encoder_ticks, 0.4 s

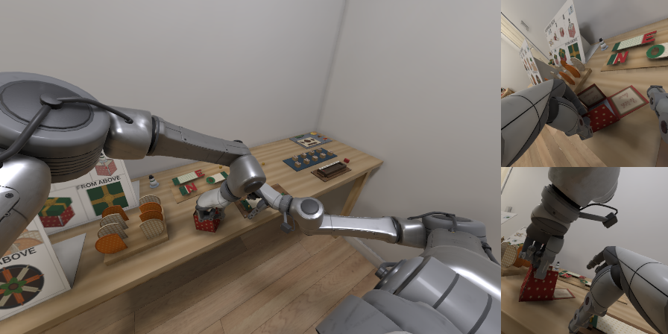R joints -1 70 -30 128 -49 -19 125, 517 -235 70, 56 52 -65, 72 8 69, 73, tips 9 -10 133, 16 112 134, 7 47 80, -11 44 71. L joints 117 4 -105 78 -82 91 -35, 509 -122 57, 3 4 -100, -56 -82 -5, 0, tips 19 -44 123, 19 -59 124, 7 -47 80, -11 -44 71. Torso joints 556. Base. Camera 131 -47 513, 72 -41 -56, -50 -87 0
2032,2847,1703,3506,1495,1833,3467,73,9,-10,133,16,112,134,7,47,80,-11,44,71,3381,2097,850,2930,1114,3087,1646,0,19,-44,123,19,-59,124,7,-47,80,-11,-44,71,556,0,0,2048

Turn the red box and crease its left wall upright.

2032,2847,1703,3506,1495,1833,3467,73,8,-9,133,16,112,134,7,47,80,-11,44,71,3381,2097,850,2930,1114,3087,1646,0,20,-55,117,21,-48,118,7,-47,76,-11,-44,68,556,0,0,2048
